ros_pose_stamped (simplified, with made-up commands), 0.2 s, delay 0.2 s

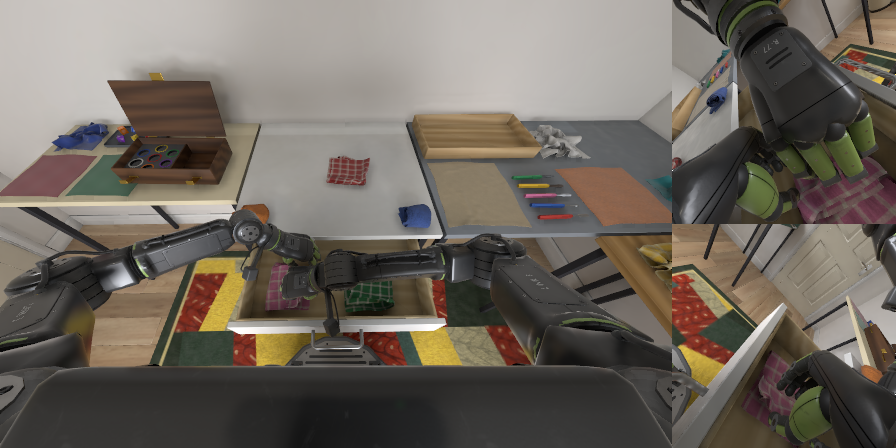R 287 94 745, 15 0 -99, 0 100 0, 29, tips 15 25 124, 21 69 126, 4 69 125, -13 69 122, -28 71 109. L 373 98 748, 5 0 -100, -1 100 0, 28, tips 15 -25 124, 21 -68 125, 4 -69 125, -12 -68 122, -27 -71 110. Base. Head 0 55. Camera 94 1 1362, 57 0 -82, 0 -100 0
right_pose: {position: {x: 0.2866, y: 0.0942, z: 0.7453}, orientation: {x: 0.000, y: 0.997, z: -0.001, w: 0.076}}
right_gripper: {position: 0.0286}
right_thumb: {thumb_x: 0.0148, thumb_y: 0.0249, thumb_z: 0.1244}
right_index: {index_x: 0.0208, index_y: 0.0685, index_z: 0.1258}
right_middle: {middle_x: 0.0039, middle_y: 0.0686, middle_z: 0.1252}
right_ring: {ring_x: -0.0128, ring_y: 0.0688, ring_z: 0.1217}
right_little: {little_x: -0.0278, little_y: 0.0707, little_z: 0.1094}
left_pose: {position: {x: 0.3734, y: 0.0981, z: 0.7476}, orientation: {x: -0.003, y: 1.000, z: 0.000, w: 0.024}}
left_gripper: {position: 0.0284}
left_thumb: {thumb_x: 0.0148, thumb_y: -0.0250, thumb_z: 0.1242}
left_index: {index_x: 0.0206, index_y: -0.0681, index_z: 0.1254}
left_middle: {middle_x: 0.0042, middle_y: -0.0686, middle_z: 0.1250}
left_ring: {ring_x: -0.0123, ring_y: -0.0684, ring_z: 0.1217}
left_little: {little_x: -0.0275, little_y: -0.0708, little_z: 0.1095}
base: {forward: 0.0000, left: 0.0000, turn_left: 0.000}
head: {pan: -0.002, tilt: 0.961}

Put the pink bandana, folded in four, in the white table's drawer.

right_pose: {position: {x: 0.2870, y: 0.0939, z: 0.7628}, orientation: {x: 0.000, y: 0.997, z: -0.001, w: 0.075}}
right_thumb: {thumb_x: 0.0148, thumb_y: 0.0251, thumb_z: 0.1245}
right_index: {index_x: 0.0208, index_y: 0.0684, index_z: 0.1257}
right_middle: {middle_x: 0.0037, middle_y: 0.0692, middle_z: 0.1260}
right_ring: {ring_x: -0.0124, ring_y: 0.0690, ring_z: 0.1217}
right_little: {little_x: -0.0278, little_y: 0.0708, little_z: 0.1094}
left_pose: {position: {x: 0.3735, y: 0.0982, z: 0.7660}, orientation: {x: -0.003, y: 1.000, z: 0.000, w: 0.023}}
left_thumb: {thumb_x: 0.0148, thumb_y: -0.0252, thumb_z: 0.1244}
left_index: {index_x: 0.0206, index_y: -0.0680, index_z: 0.1254}
left_middle: {middle_x: 0.0043, middle_y: -0.0687, middle_z: 0.1250}
left_ring: {ring_x: -0.0123, ring_y: -0.0686, ring_z: 0.1218}
left_little: {little_x: -0.0275, little_y: -0.0710, little_z: 0.1095}
head: {pan: -0.004, tilt: 0.961}
